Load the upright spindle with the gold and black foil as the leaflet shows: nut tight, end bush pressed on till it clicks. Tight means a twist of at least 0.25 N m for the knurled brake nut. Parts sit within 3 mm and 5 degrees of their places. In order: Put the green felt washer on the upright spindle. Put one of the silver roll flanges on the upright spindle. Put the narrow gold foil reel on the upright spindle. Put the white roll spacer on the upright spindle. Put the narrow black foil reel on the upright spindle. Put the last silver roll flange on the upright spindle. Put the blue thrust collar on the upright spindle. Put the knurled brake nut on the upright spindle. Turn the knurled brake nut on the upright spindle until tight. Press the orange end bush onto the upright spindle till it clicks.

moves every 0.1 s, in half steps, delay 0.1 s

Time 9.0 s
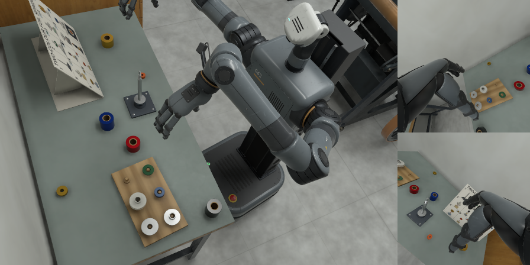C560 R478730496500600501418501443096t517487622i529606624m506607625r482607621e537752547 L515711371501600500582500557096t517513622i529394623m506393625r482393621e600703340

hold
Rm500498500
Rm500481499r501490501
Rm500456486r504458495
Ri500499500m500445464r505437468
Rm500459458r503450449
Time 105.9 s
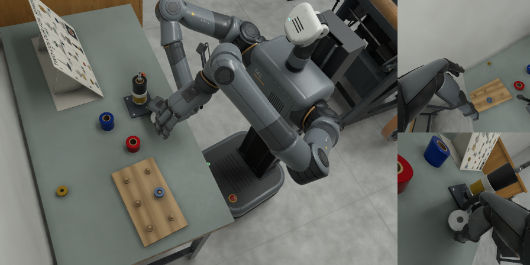C560 R500817439512597521425495566036t517510624i527581625m506544575r487540567e503719485 L515711371501600500582500557096t517513622i529394623m506393625r482393621e600703340

Rt501503500i499490499m500499497r500500497
Ri499491499
Rt500508499i499492499m500500497r500500497
Rm500500497r500500497
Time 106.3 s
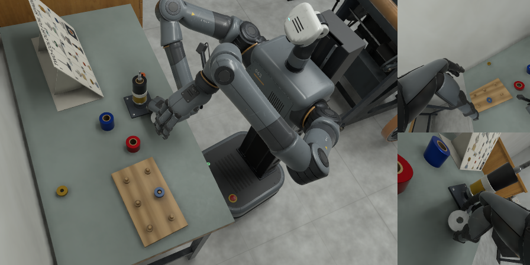C560 R500817439512597521425495566035t517509624i526579625m506543573r487540565e503719485 L515711371501600500582500557096t517513622i529394623m506393625r482393621e600703340

Rm500500497r500500497
Rm500500497r500500497
hold
R500496500t502508500m500500497r500500497
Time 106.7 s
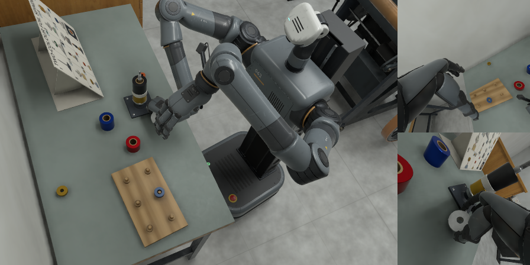C560 R500817439512597521425495566035t516509623i526579625m506543569r487540561e503719485 L515711371501600500582500557096t517513622i529394623m506393625r482393621e600703340

R500484500
R500464500m500500497r500501498
R500436500
R502412499
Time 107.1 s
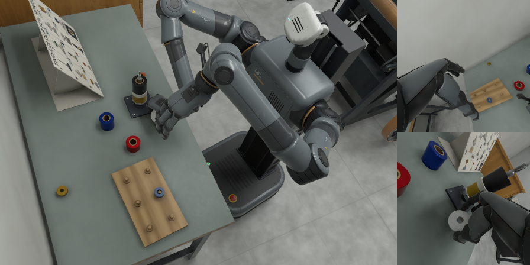C560 R500811439512597521426495566035t517509623i526579625m506543566r487541558e504717487 L515711371501600500582500557096t517513622i529394623m506393625r482393621e600703340

R500400500500498500500m500501498r500501499e523452535
R497398503497494500500e527454543
R492398506493488498500e531464560
R489400512490480498500e534476576
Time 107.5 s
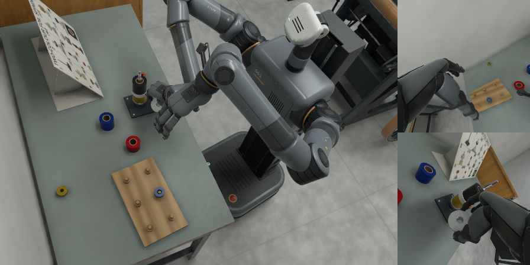C560 R500790439511598519423496564036t517509623i526579625m506544564r487542557e509708495 L515711371501600500582500557096t517513622i529394623m506393625r482393621e600703340

R484412515487472497500e536490582
R483430517486470499500e536502585
R486450514486472499500e533510572
R486466511489476499500e533500553
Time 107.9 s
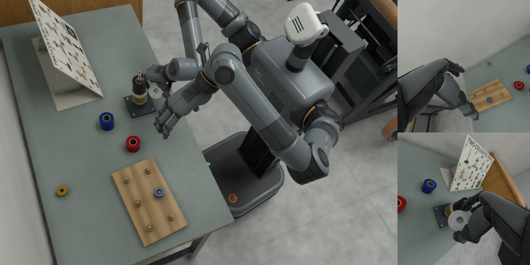C560 R496773442509599511412503548036t517509623i526579625m506544564r487542557e516705512 L515711371501600500582500557096t517513622i529394623m506393625r482393621e600703340

R488474510492480499500e540480540
R491478508492482499500e545464530
R492480506489484499500e550462526
R491480508490484498500e540482530
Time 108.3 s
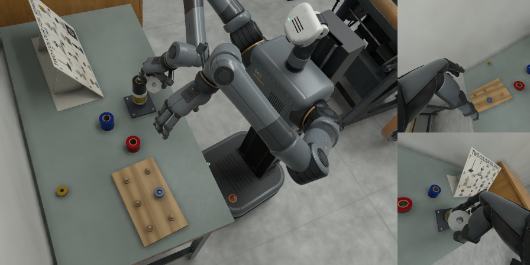C560 R494767444509599506406507534036t517509623i526579625m506544564r487542557e525702522 L515711371501600500582500557096t517513622i529394623m506393625r482393621e600703341

R489480509492484499500e525510534
R485480510489478499500
R482478512486472499500
R481474518483470498500
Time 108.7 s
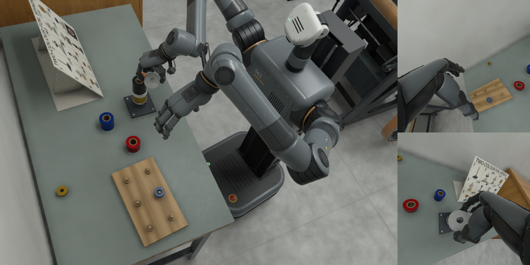C560 R491763446511599500402511519036t517509623i526579625m506544564r487542557e531704530 L515711371501600500582500557096t517513622i529394623m506393625r482393621e600703341

R484476518483468498500
R484478518484468500500
R481478515484468500500
R480478516482468500500e525564524 Le502500499
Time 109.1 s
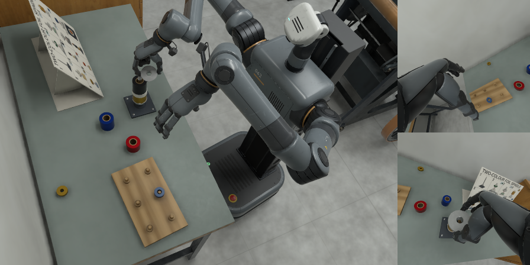C560 R487758450513599490401512494036t517509623i526579625m506544564r487542557e534726541 L515711371501600500582500557096t517513622i529394623m506393625r482393621e600703341

R478478518482468500500e525546521
R481480518483468498500e523536515
R480482516483468498500e520522512
R481490515483468498500e519516510
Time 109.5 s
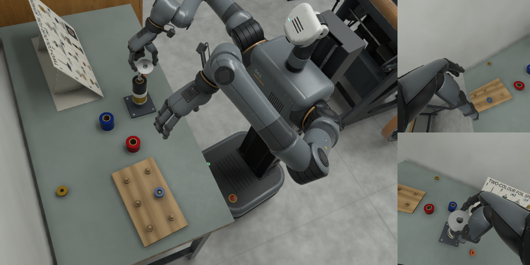C560 R483754453518597481406511469036t517509623i526579625m506544564r487542557e539737545 L515711371501600500582500557096t517513622i529394623m506393625r482393621e600703341

R483500514485468497500e514512507
R485510513485468497500e515506509
R486520511483470498500e518504509
R489526509484472500500e514502507
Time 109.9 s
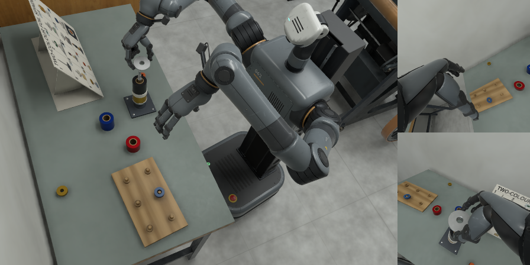C560 R480755456525594475416508446036t517509623i526579625m506544564r487542557e542739547 L515711371501600500582500557096t517513622i529394623m506393625r482393621e600703341

R492530506487476500500e509496505
R495522504492486499500e504498502
Re504496502
hold
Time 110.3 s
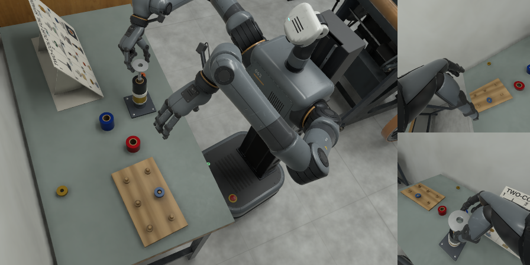C560 R478760457530591472425504434036t517509623i526579625m506544564r487542557e544739548 L515711371501600500582500557096t517513622i529394623m506393625r482393621e600703341

hold
hold
hold
R480496501
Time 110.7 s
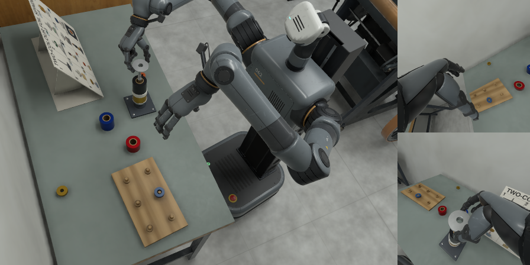C560 R478760457530591472425504434036t517509623i526579625m506544564r487542557e545739548 L515711371501600500582500557096t517513622i529394623m506393625r482393621e600703340

R462492500e477454491
R453492500e476438486
R458494499e479452486
R476496499e487474490
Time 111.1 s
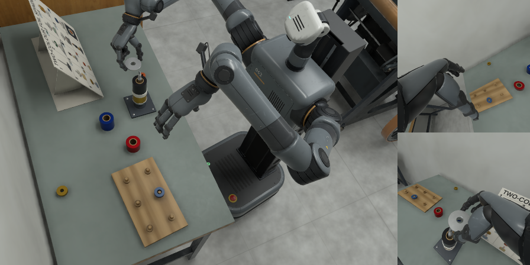C560 R471758457530591472425504434036t517509623i526579625m506544564r487542557e541731547 L515711371501600500582500557096t517513622i529394623m506393625r482393621e600702340

R493496501e495492497
Rt500508500r500501499
hold
R503500500
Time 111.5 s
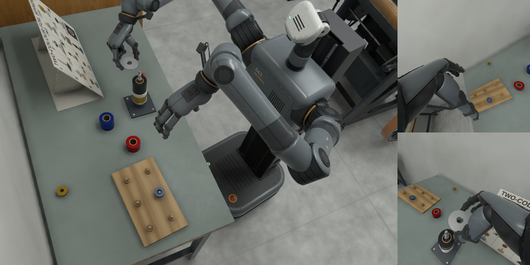C560 R469758457530591472425504434036t516509623i526579625m506544564r486543556e539728545 L515711371501600500582500557096t517513622i529394623m506393625r482393621e600702340

R516504497
R533508499e519510510
R541514500
R541518500
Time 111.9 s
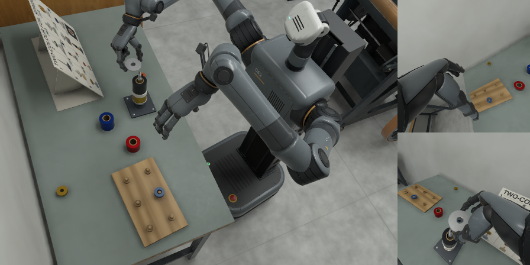C560 R473759457530591472425504434035t516509623i526579625m506544564r486543556e542729547 L515711371501600500582500557096t517513622i529394623m506393625r482393621e600702340

R527524498
R510530500
R502534499
R500538500
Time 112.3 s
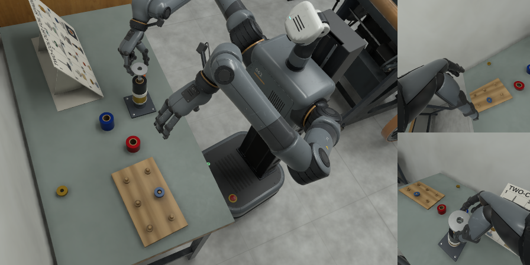C560 R478765457529591472425504434035t516509623i526579625m506544564r486543556e546732549 L515711371501600500582500557096t517513622i529394623m506393625r482393621e600702340

R501536502e502486499
R500528503e503486500
R500516500e500498500
Rt502508500
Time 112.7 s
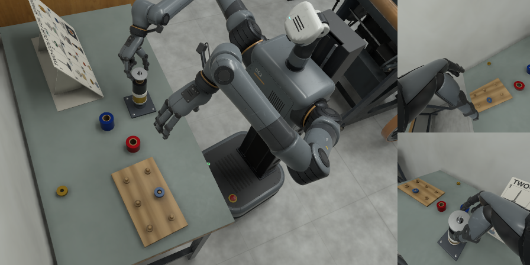C560 R478772457530591472425504434035t516509623i526579625m506544564r486543556e546730549 L515711371501600500582500557096t517513622i529394623m506393625r482393621e600703340

hold
hold
R503508503
R505518506
